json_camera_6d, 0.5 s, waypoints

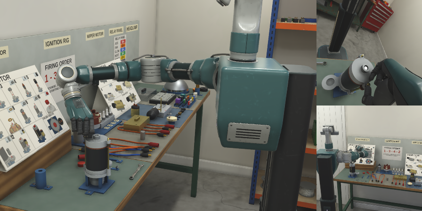R -252 110 1289, -3 96 29, 59 25 -77, 6, tips 18 31 107, 18 62 108, 6 43 74, -10 40 66, -21 39 60. Base. Camera 656, 4 -96 -28
{"arm": {"position": [-0.252, 0.110, 1.289], "rotation": [0.805, -0.146, 0.575, 0.592, 0.251, -0.766], "gripper": 0.006, "thumb": [0.018, 0.031, 0.107], "index": [0.018, 0.062, 0.108], "middle": [0.006, 0.043, 0.074], "ring": [-0.010, 0.040, 0.066], "little": [-0.021, 0.039, 0.060]}, "base": [0.000, 0.000, 0.000]}

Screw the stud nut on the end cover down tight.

{"arm": {"position": [-0.252, 0.110, 1.288], "rotation": [0.806, -0.147, 0.573, 0.591, 0.253, -0.766], "gripper": 0.001, "thumb": [0.017, 0.032, 0.107], "index": [0.019, 0.054, 0.108], "middle": [0.006, 0.043, 0.075], "ring": [-0.010, 0.041, 0.066], "little": [-0.021, 0.039, 0.060]}, "base": [0.000, 0.000, 0.000]}
